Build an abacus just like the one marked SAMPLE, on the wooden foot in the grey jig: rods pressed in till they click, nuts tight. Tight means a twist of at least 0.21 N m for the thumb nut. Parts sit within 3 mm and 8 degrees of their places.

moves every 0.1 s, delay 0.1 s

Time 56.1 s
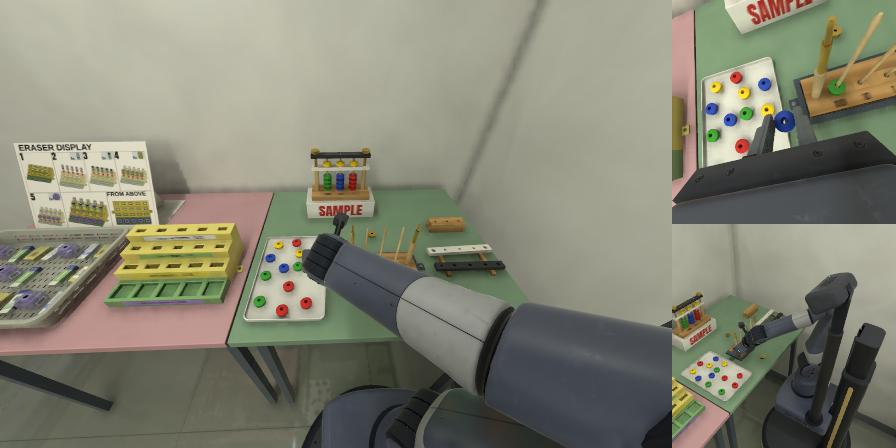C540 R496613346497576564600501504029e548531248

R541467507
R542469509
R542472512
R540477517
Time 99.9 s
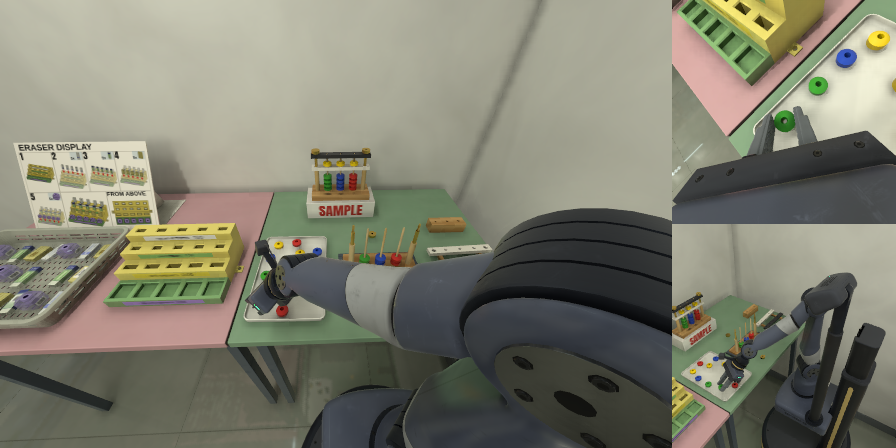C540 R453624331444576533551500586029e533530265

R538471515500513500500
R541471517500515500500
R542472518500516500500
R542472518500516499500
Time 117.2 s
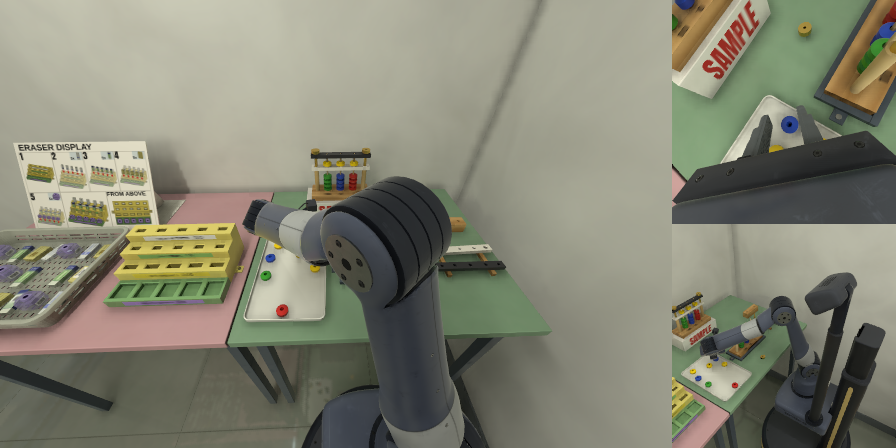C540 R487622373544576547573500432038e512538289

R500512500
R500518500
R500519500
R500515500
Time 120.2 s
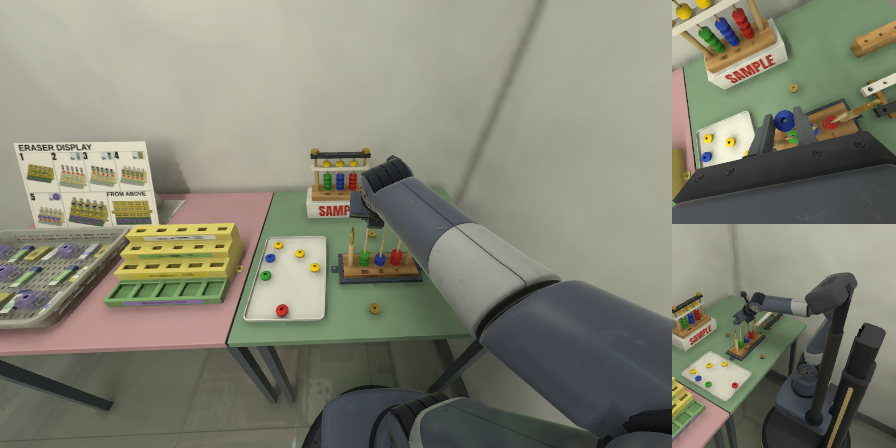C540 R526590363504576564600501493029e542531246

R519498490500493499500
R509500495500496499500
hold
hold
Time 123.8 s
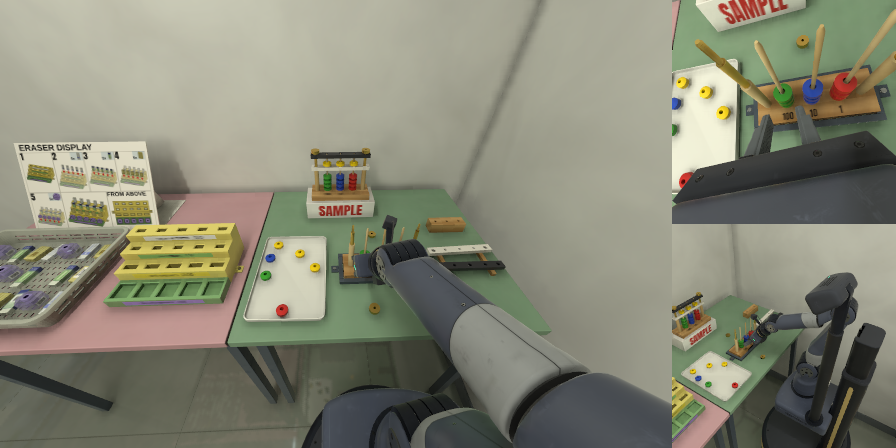C540 R519617347488576563598499520035e543533237

R447504494500480501500
R447504496500481500503
R448503498499481500500
R447503499499481501500
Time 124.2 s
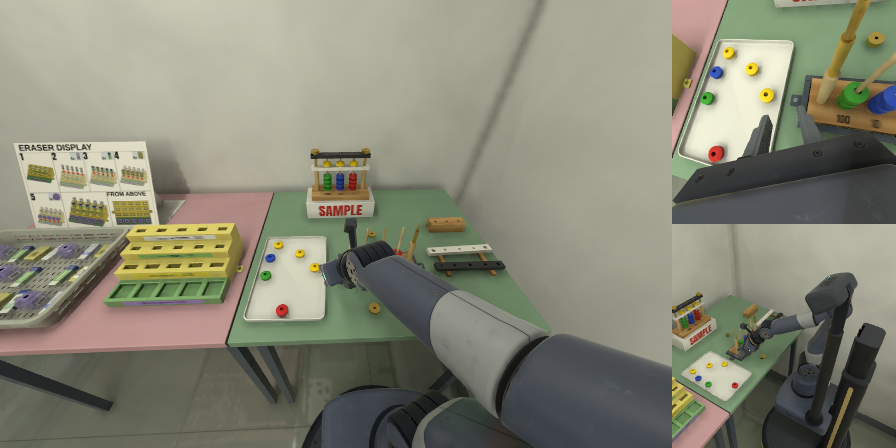C540 R496619345471576557588499547038e545531244

R447503502500481501500
R447503504500480501500
R448503506500480501500
R448503508500481501500
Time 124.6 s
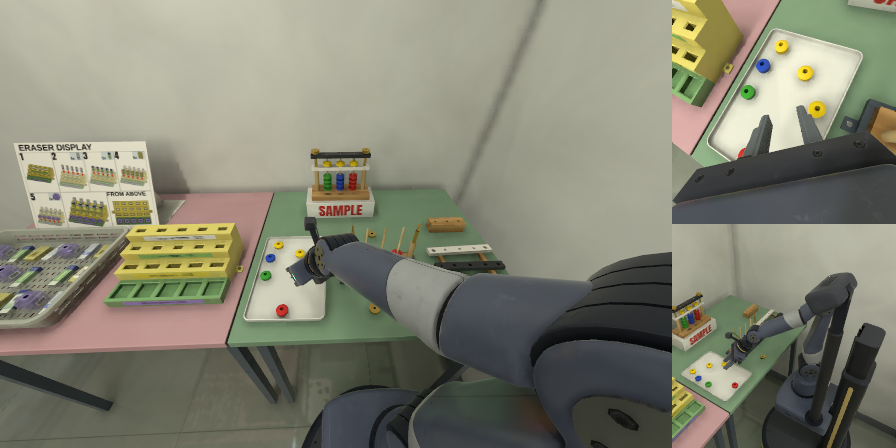C540 R474620346455577546572500570038e540529257

R450503508500482501500
R455503507500483501500
R466502505500487501500
R478501504500492500500
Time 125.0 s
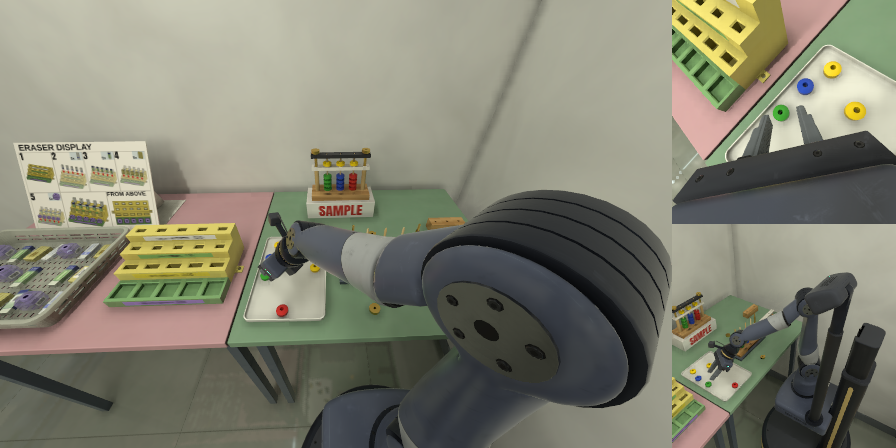C540 R453622349445577533552500586038e530530271

R490499502500496500500
hold
hold
R501500500
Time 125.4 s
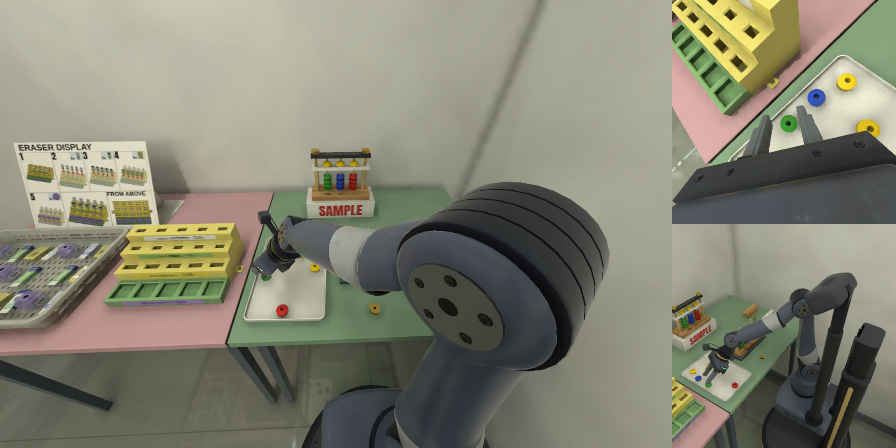C540 R449622349444577530547500588038e526531275

R501501500
R500506500
R500511501
R500517501
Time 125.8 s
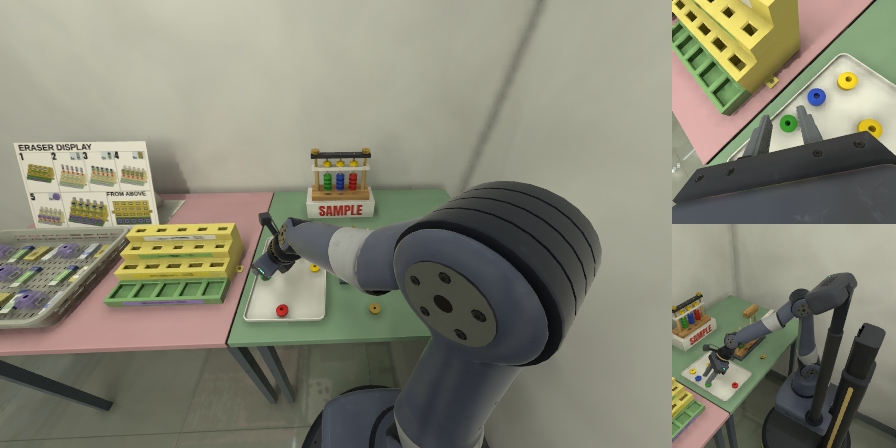C540 R449624350443577530547500588038e526531276

R501520501
R501517500
R501511500
hold
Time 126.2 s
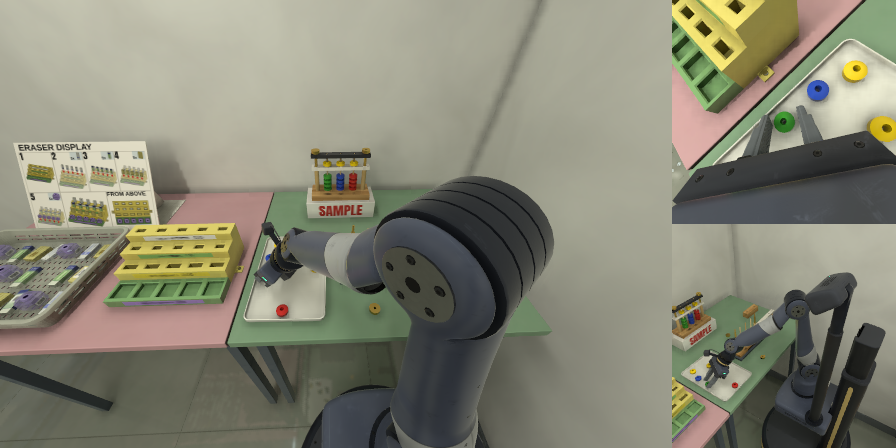C540 R449631350443577530547500588038e523533280

hold
hold
R500500499500500500487
hold
hold
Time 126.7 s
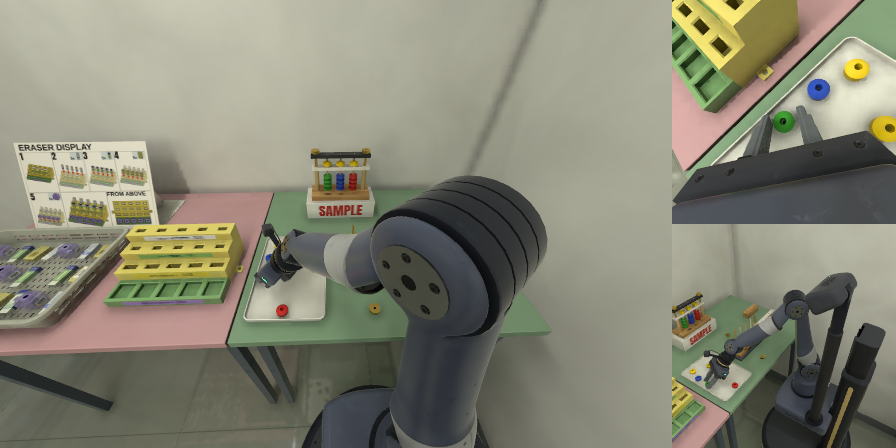C540 R449632350443577530547500588033e522533280

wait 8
R501499499
hold
hold
hold
R501492500
R504483500500501501500
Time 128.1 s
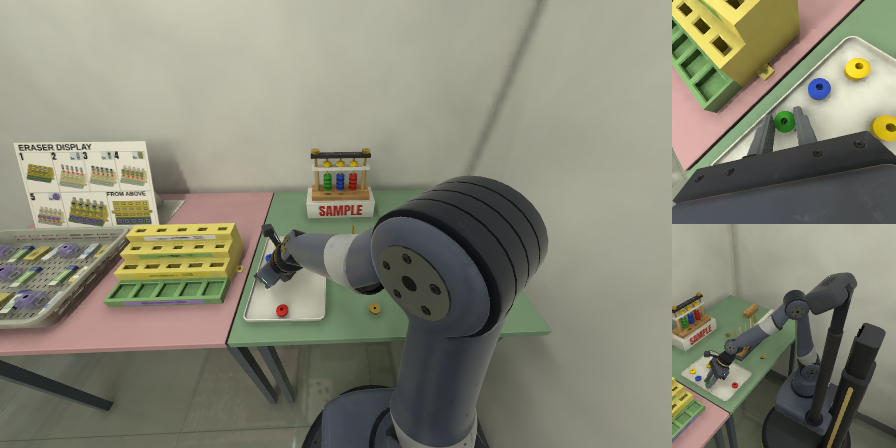C540 R449632350443577530547500588029e522533280

R514474499500504501500
R526469498500509500500
R539468497500513500500
R547470497500516500500
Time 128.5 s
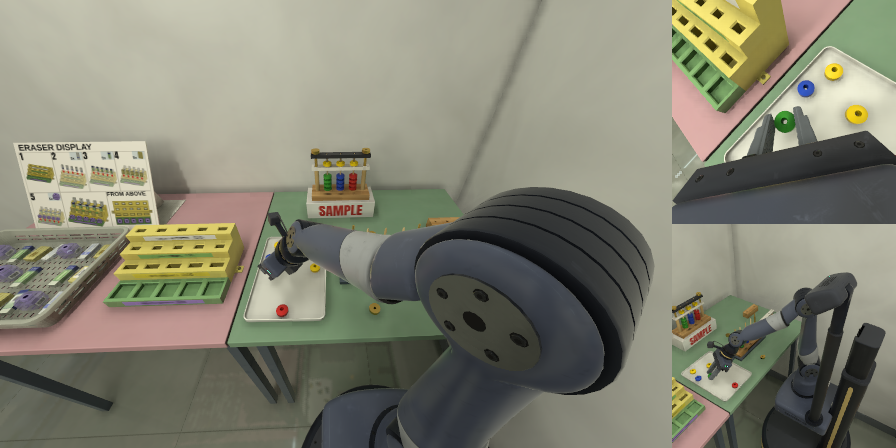C540 R457620349446576535555500583029e529531272

R550472497500517500500
R550472496500517499500
R550473496500517499500
R550473497500517499500
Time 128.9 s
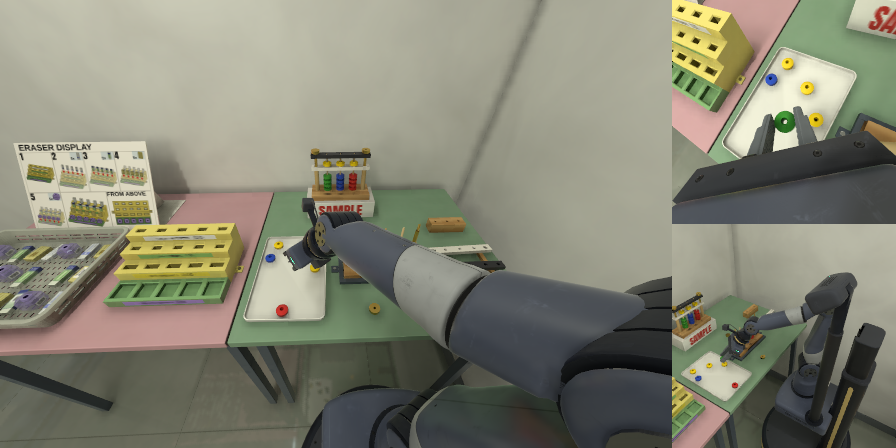C540 R478607347456576548574500567029e542530254

R550473498500517500500
R550473499500517500500
R551475504499518499500
R551478510499519499500
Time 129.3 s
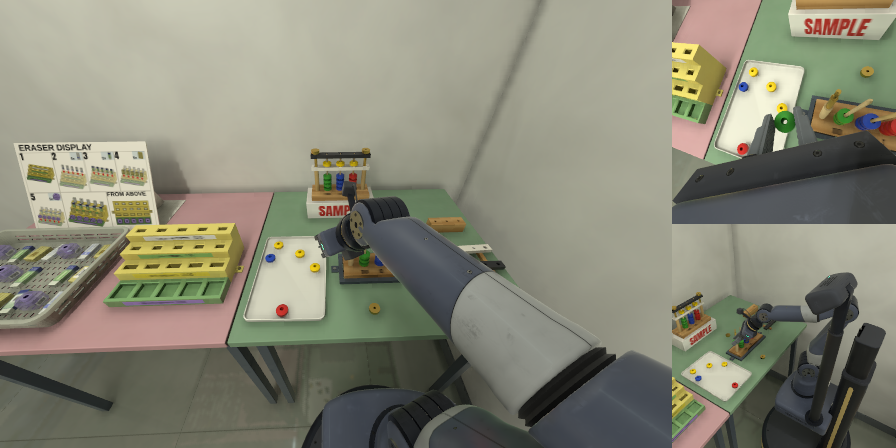C540 R499596346469576557588501547029e547533237

R547484521500519499500
R541490528500518500500
R529496526500513500500
R517499519500508499500
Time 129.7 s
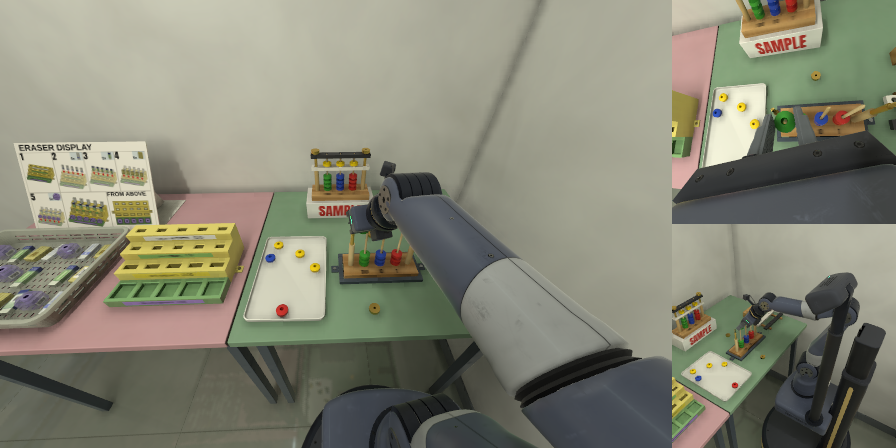C540 R518590355485576563598501522029e543533235

R508501510500504499500
hold
hold
hold
hold
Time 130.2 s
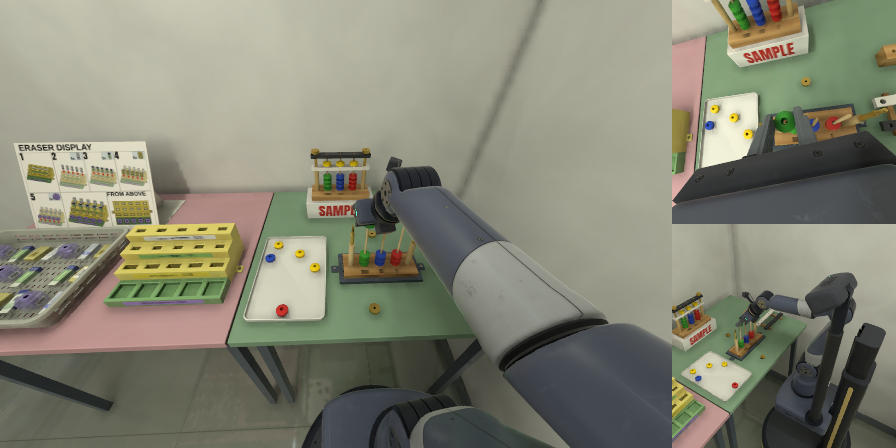C540 R521590359489577563599500517029e541532239

hold
R500500501
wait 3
R500505500
R499510500
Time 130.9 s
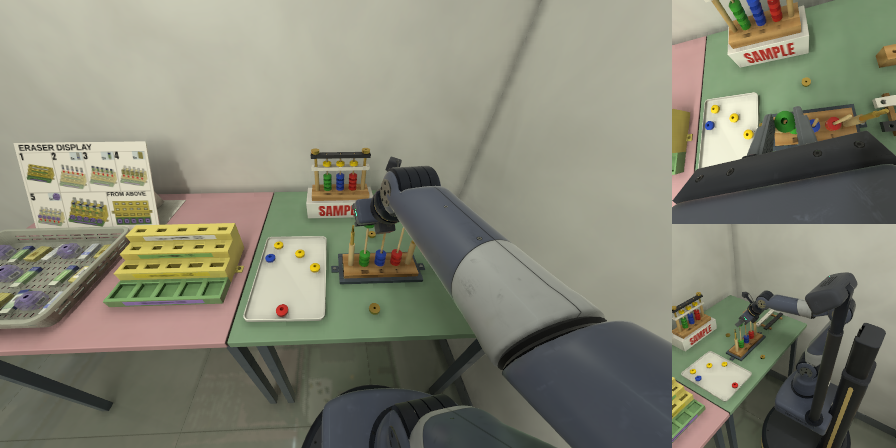C540 R521590359489577563599500517029e541532239

R500513500
R501516500
R501524500
R500532500
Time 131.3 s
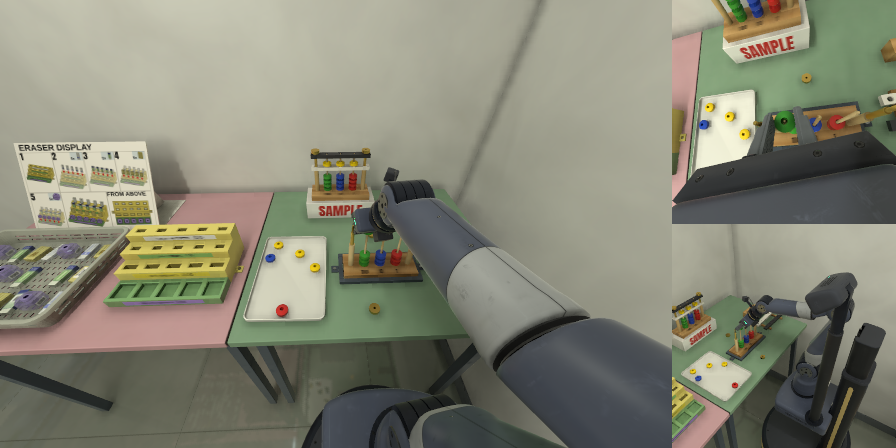C540 R521597359489577563598500517029e541532240

R500536500
R501535500
R501526500
R501517500500500500510
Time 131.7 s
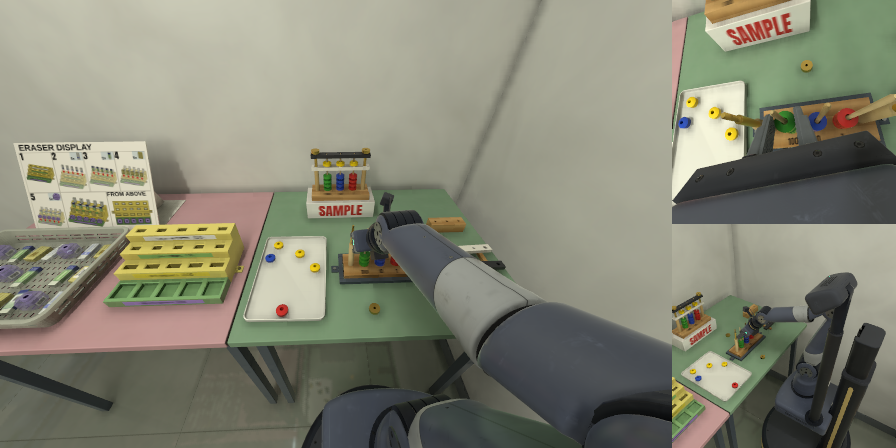C540 R521612359489577563598500517029e540531246

R500508500500500500506
hold
hold
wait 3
R502498493
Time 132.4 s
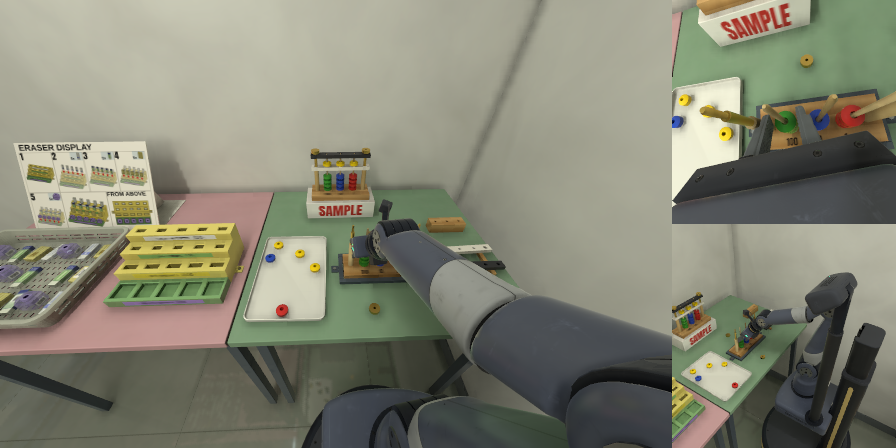C540 R521615359489577563598500517035e540530248

R502496484
R497494475500498500500
R488495472500496500500
R472499477500491500500
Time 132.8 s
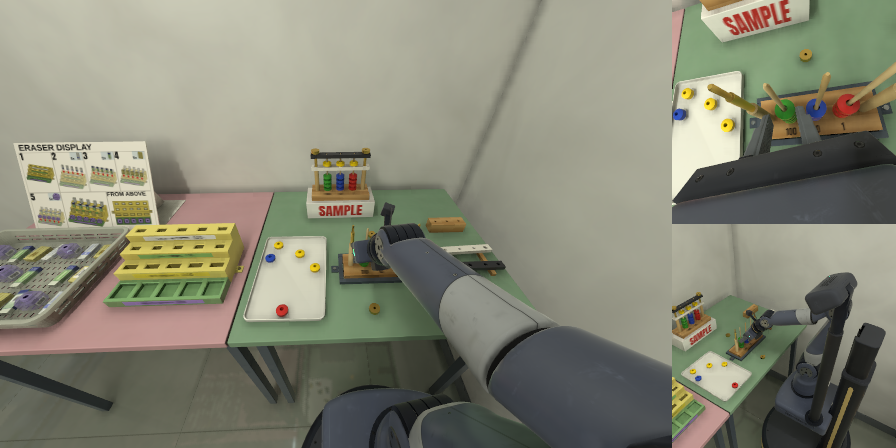C540 R520613353488577563598500518035e541532241

R456503485500486500500
R448506493500484500500
R444507498500484501500
R444508505500483501500
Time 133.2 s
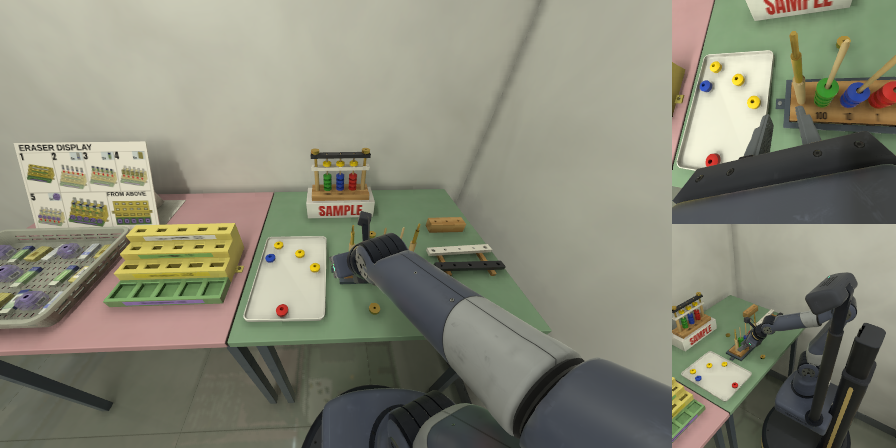C540 R504614346478576561594499535035e546532240

R445507511500483501503
R447507518499483500500
R448507522500484500500
R449507525500484501500
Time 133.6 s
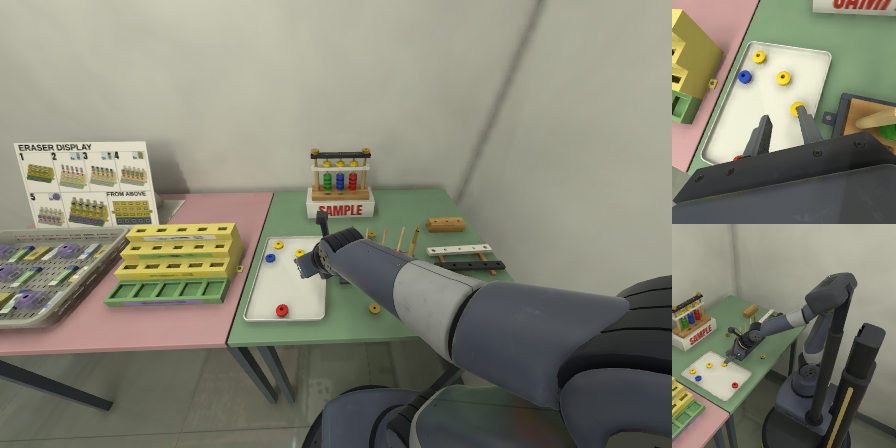C540 R480617350464577553582500557038e540529257

R451506526500484501500
R452506526500484501500
R456506523500486501500
R467504518501489501500
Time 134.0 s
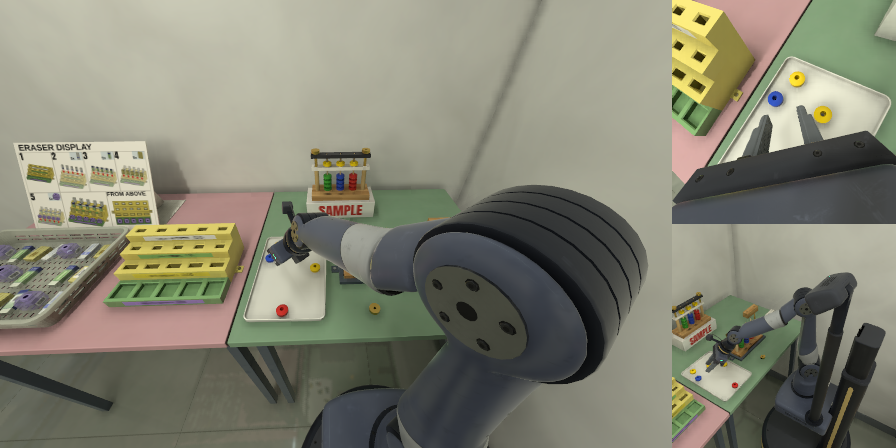C540 R462620359454577544569500572038e527531275

R480502511501493501500
R490500505
R497500502500499500500
hold
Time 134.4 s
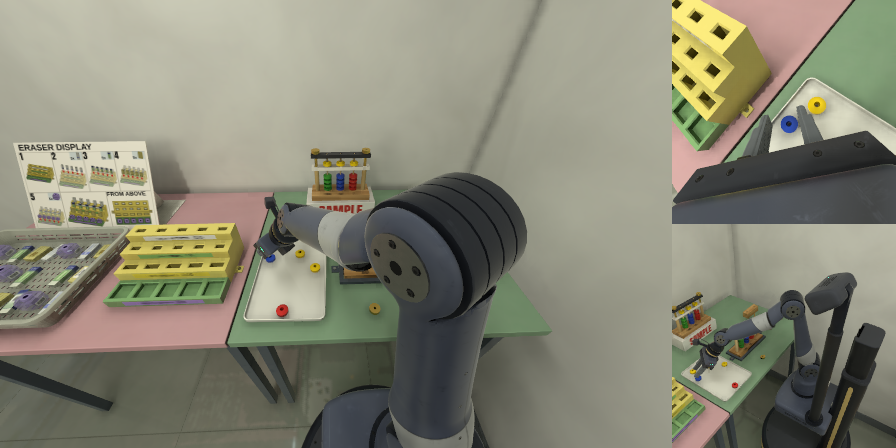C541 R448622364447576538558500582038e521534282

hold
hold
hold
R502499499
R502498499
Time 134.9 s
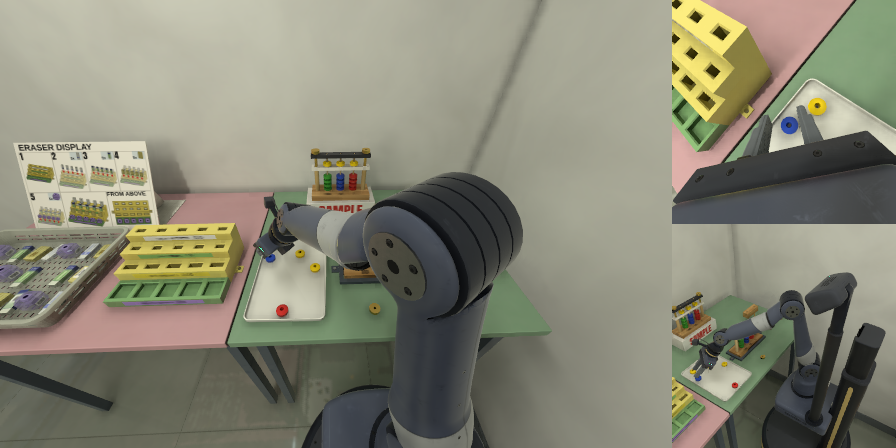C540 R449622366448576538558500581038e521534284

hold
hold
hold
R501502500500498500500
R501505500500496500500
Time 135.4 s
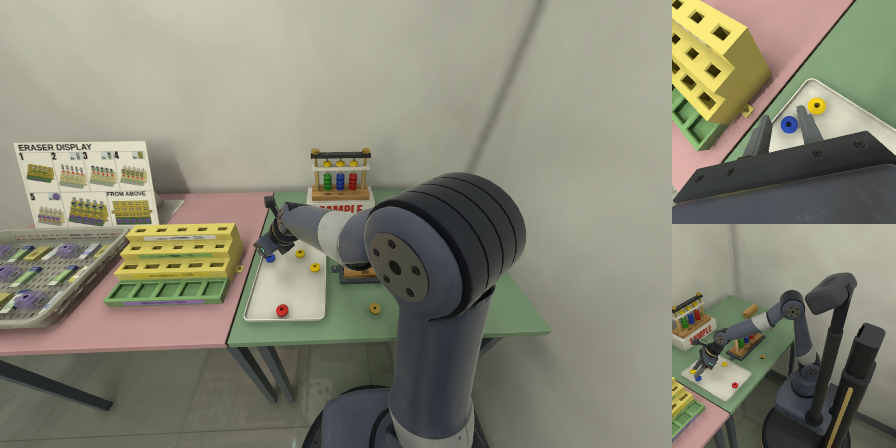C540 R449622366447576537558500582038e521534284

R501509500500493501500
R501513499500491501500
R501516500500493500500
R501516500
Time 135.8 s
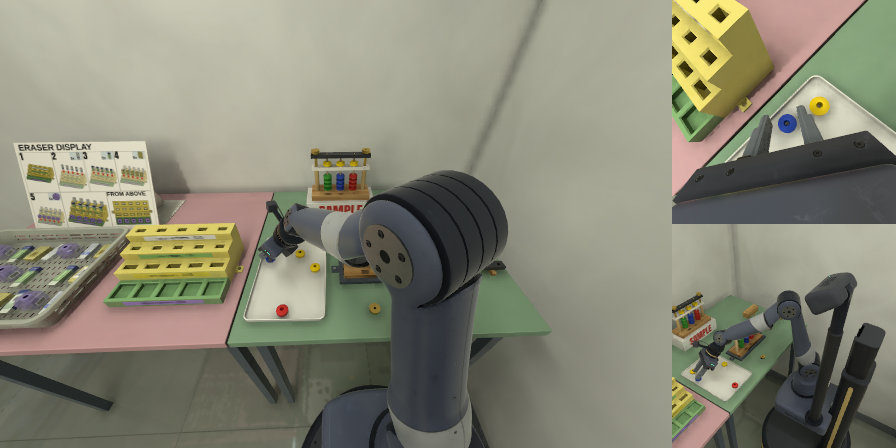C540 R449627366443576531549500587038e520535287

R500513499500499500500
R500508499
R501503499
hold
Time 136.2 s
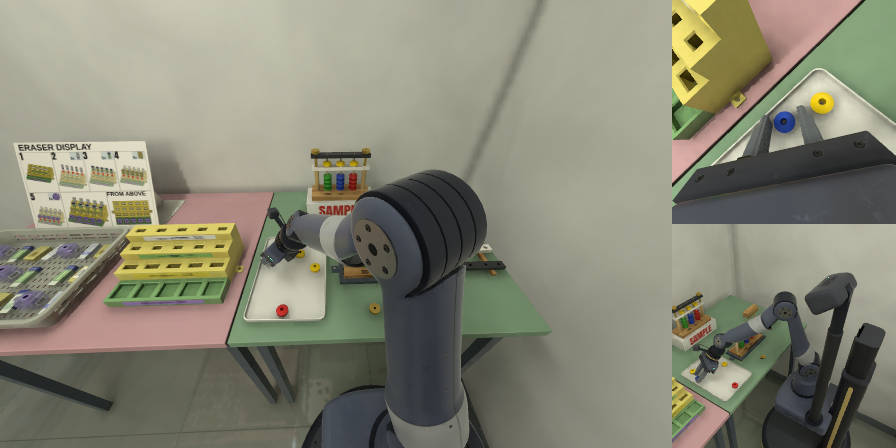C541 R448632364443576530547500588038e519536289

hold
R501500500500500500487
hold
hold
hold
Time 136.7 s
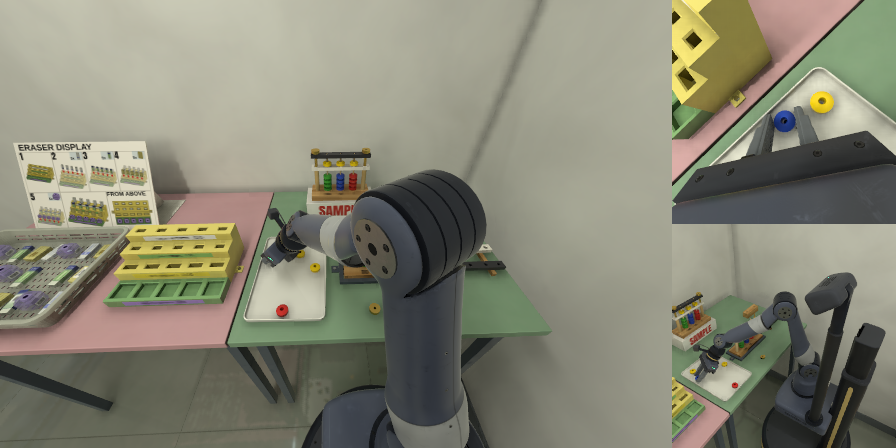C540 R449632366443576530547500588029e519537290

hold
R501499499500500500496
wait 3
R500492500
R502483500
R513474501500504500500
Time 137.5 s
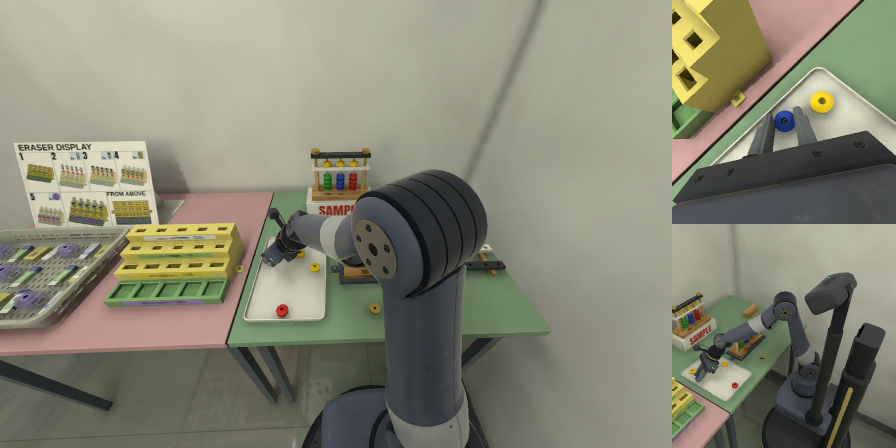C541 R448631364443576530547500588029e519536288

R525468504500509500500
R537466506500513500500
R545469506500516500500
R548470507500517500500
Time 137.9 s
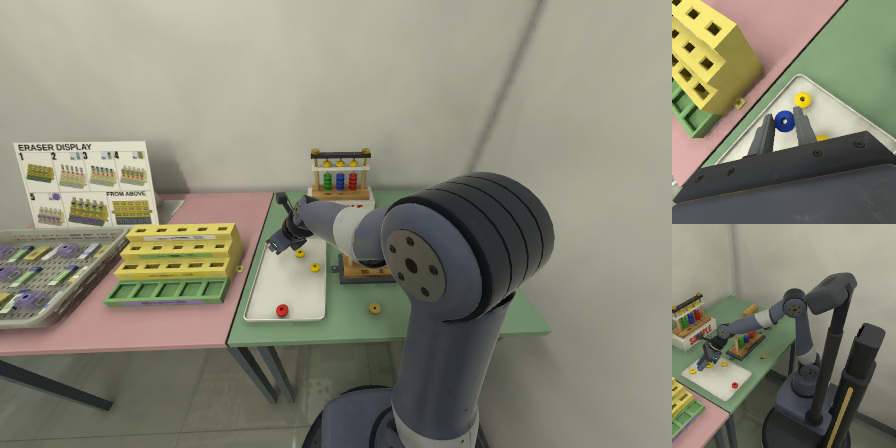C540 R458618368447576537557500582029e526532281

R547470507500518500500
R548471507500518500500
R548471507500518500500
R548471506500517499500
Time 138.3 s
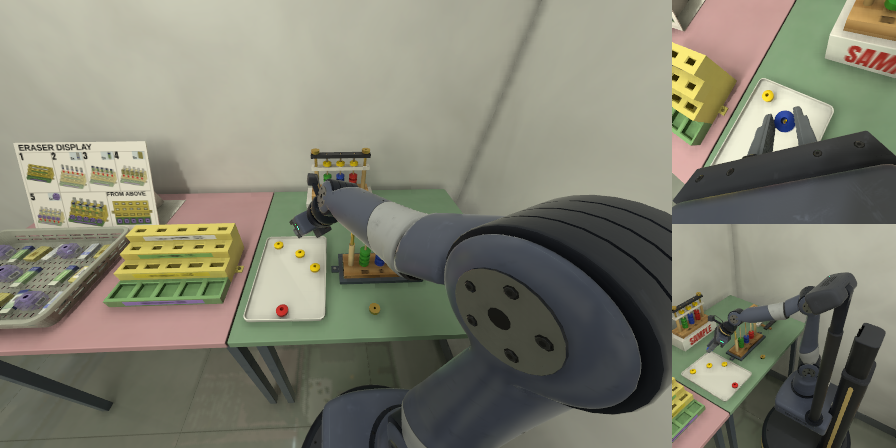C540 R479605370458576549576501564029e534530269

R550472504500518499500
R552476500500519500500
R553480495500519500500
R553487488500519499500
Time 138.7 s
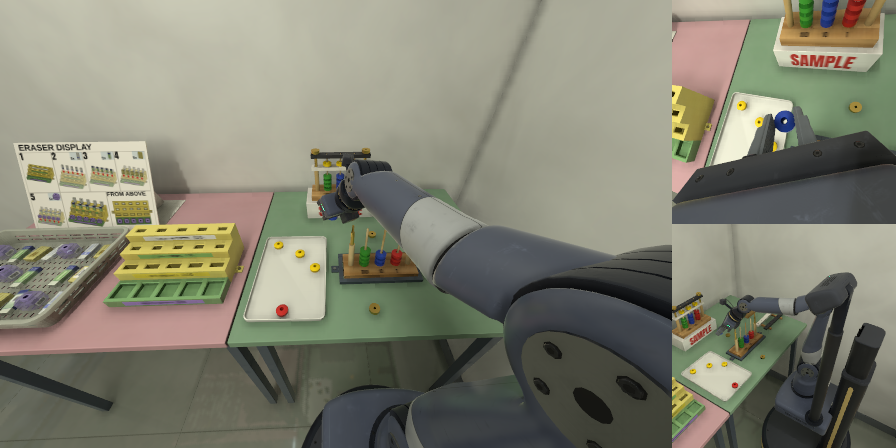C540 R500594372472576559591501542029e538529258

R552493482499519499500
R549497478500517500500
R545500478500515500500
R533501483499512499500
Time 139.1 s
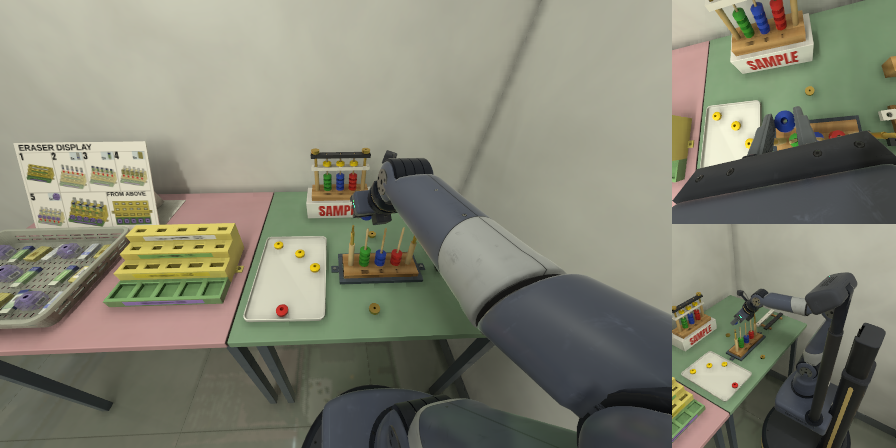C540 R522590365489576564599501516029e540531244

R521501489499508499500
R511501495
R504500498500501500500
hold
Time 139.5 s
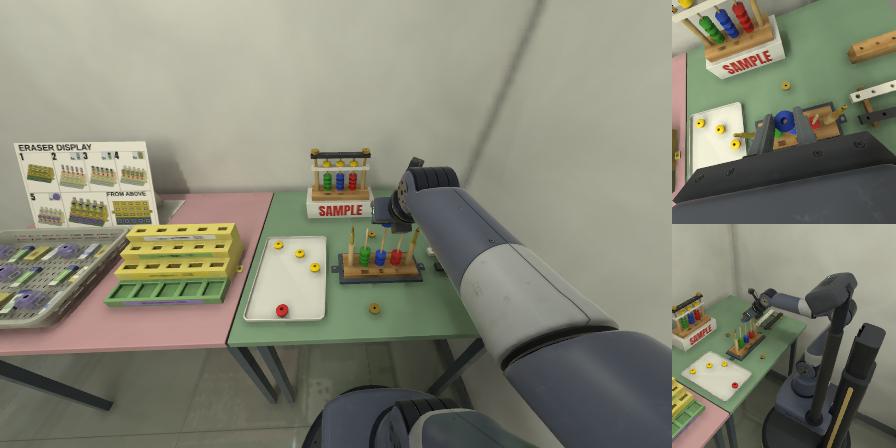C540 R533590359497576564600500504029e539532238

hold
hold
R500500501
R499500501
hold
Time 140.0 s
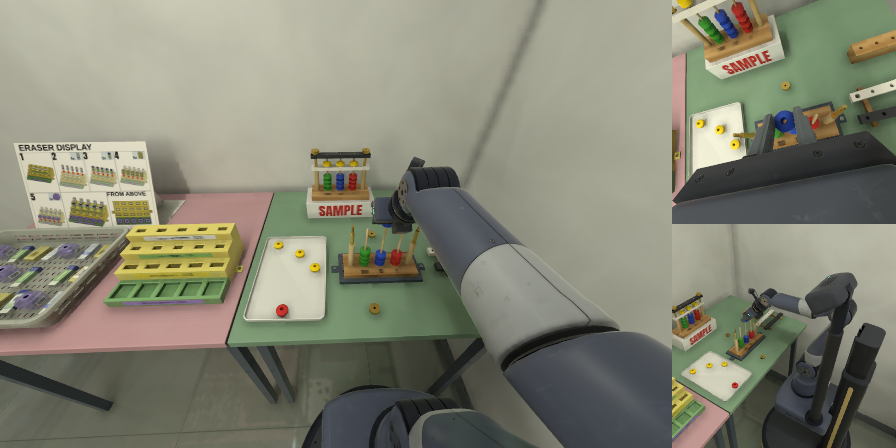C540 R533590359497576564600500504029e539532238

hold
hold
R501505500
R502511500
R501514500
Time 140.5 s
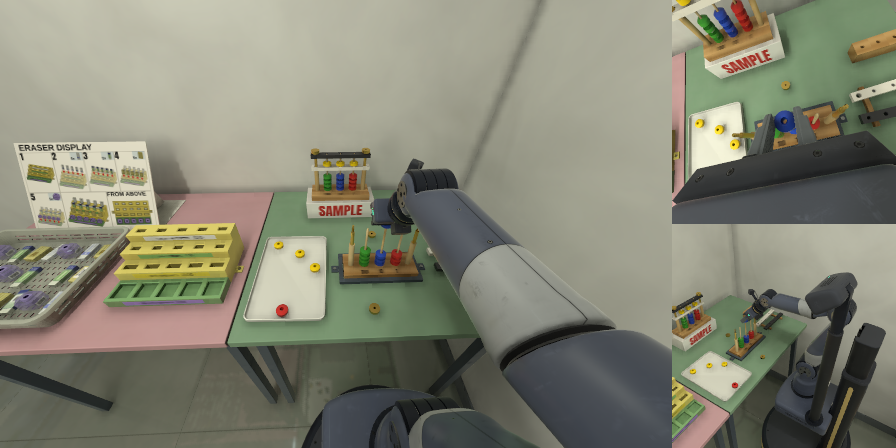C540 R533591359497576564600500504029e539532238

R501516500
R500523500
R500532500
R501537500
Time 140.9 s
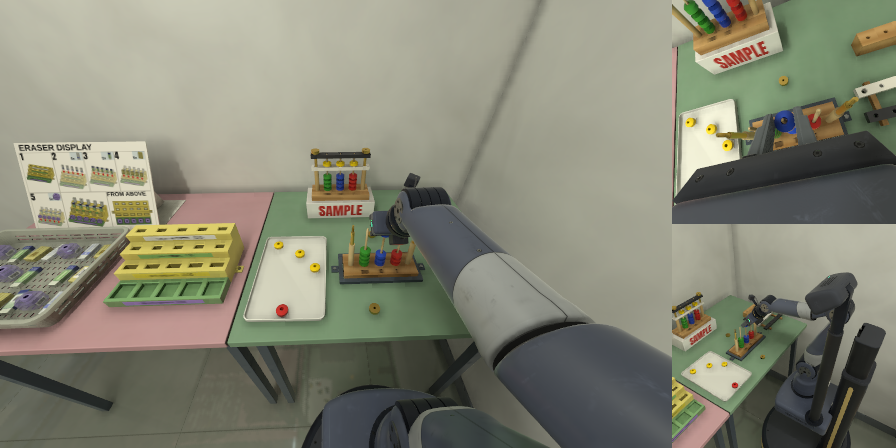C540 R533600359497576564600500504029e539532240

R501535500
R501527500
R501517500500500500510
R501508500500500500506
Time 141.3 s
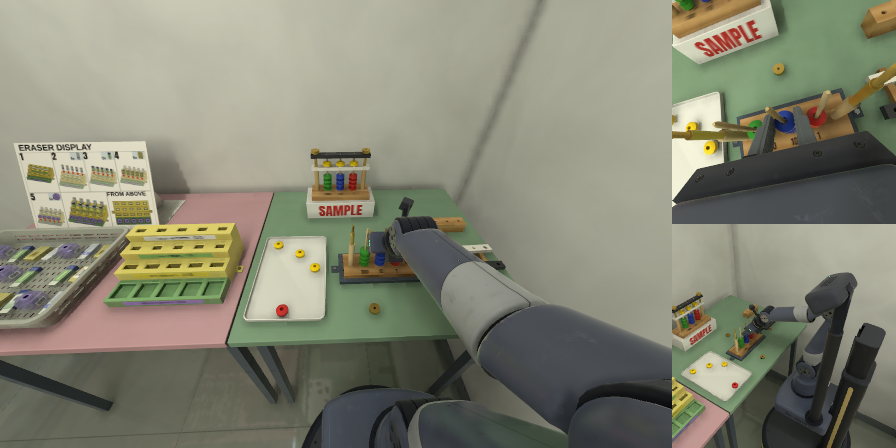C540 R533614359497576564600500504029e538531246

R500503500
hold
hold
hold
R501498494
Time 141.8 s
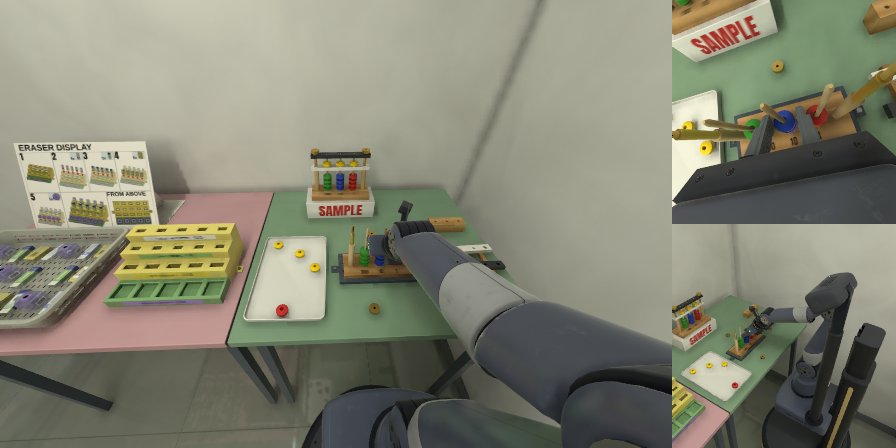C540 R533615359497576564600500504035e538530247

R500496486
R496494476
R489494470500501500500
R476499472500502500500
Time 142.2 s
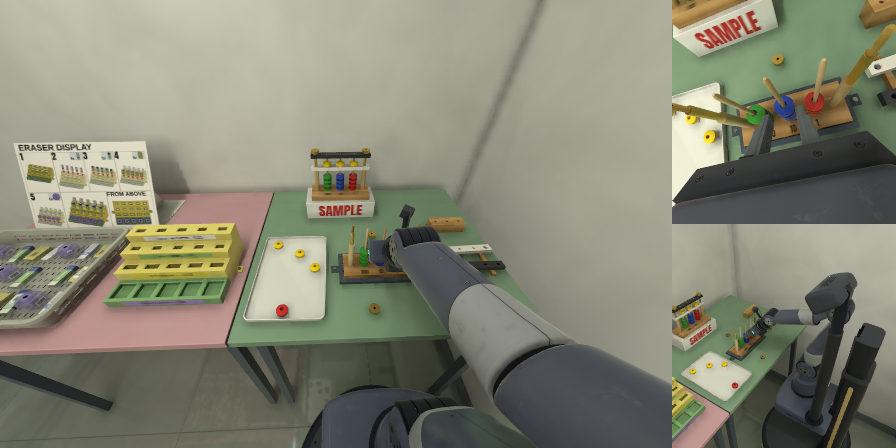C540 R531613352497576565600500504035e539532240

R462504477500502500500
R455506481499502500500
R453507482499503500500
R452508483500503501500
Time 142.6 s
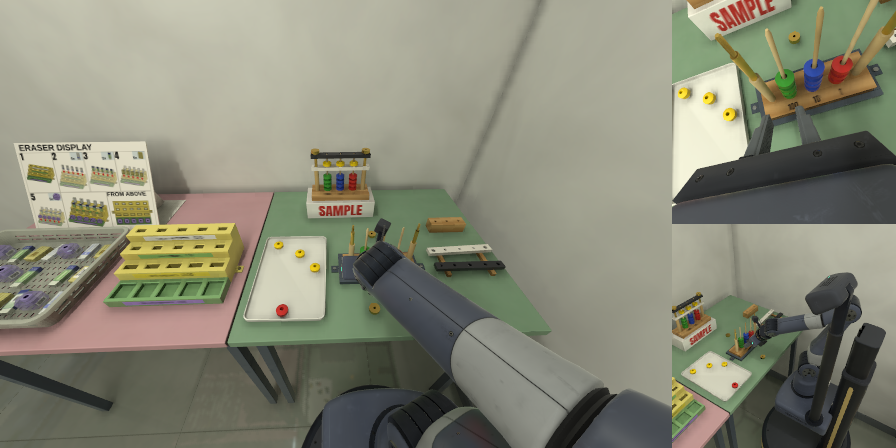C540 R515615342500576565600500500035e549534235

R452508483500502501503
R452508482499502500500
R453508482499503500500
R452507482
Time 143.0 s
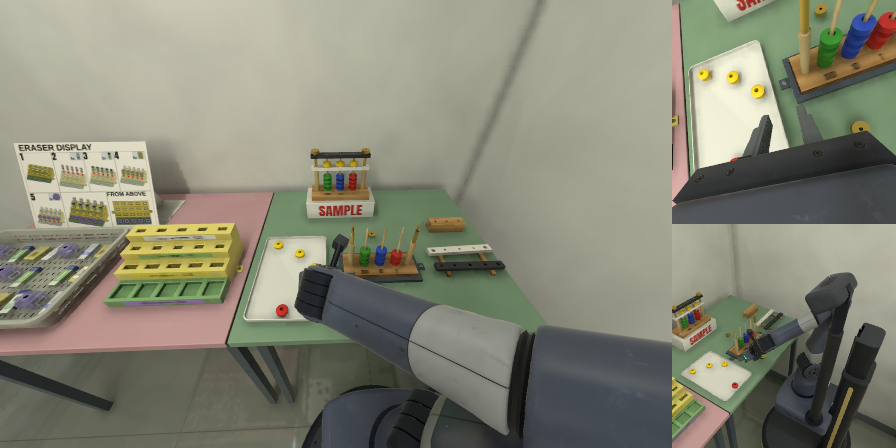C540 R494618334503576565600500496038e551531249

R452507483499502501500
R455508484499503501500
R460508485
R470505488499501500500
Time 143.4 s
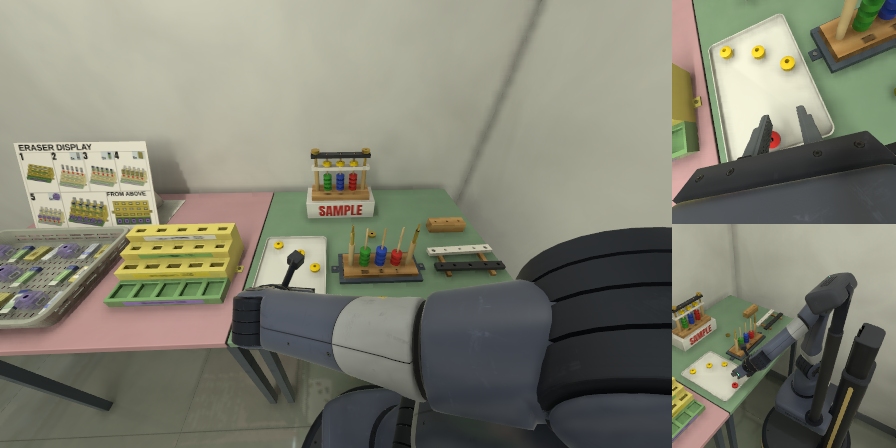C540 R474621327505576565600500491038e538529260

R481503493499501500500
R492501497
R498500499500500500500
hold
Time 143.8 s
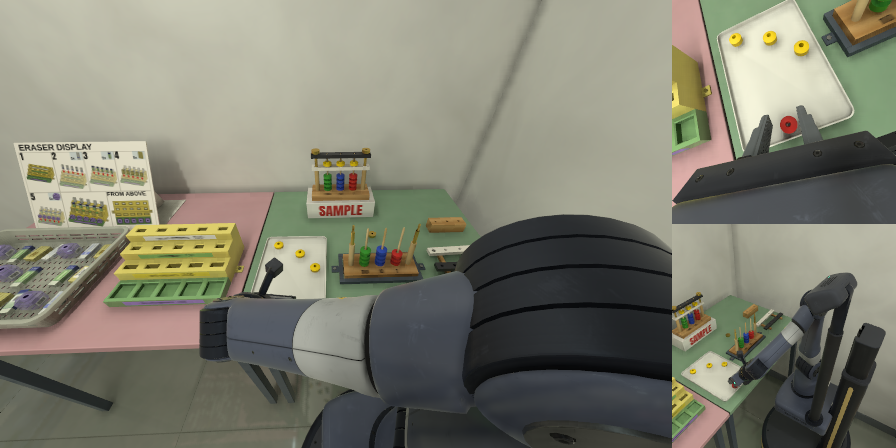C540 R467622324506577564600500490038e530530263

hold
R501506500
R501512500
R501517500
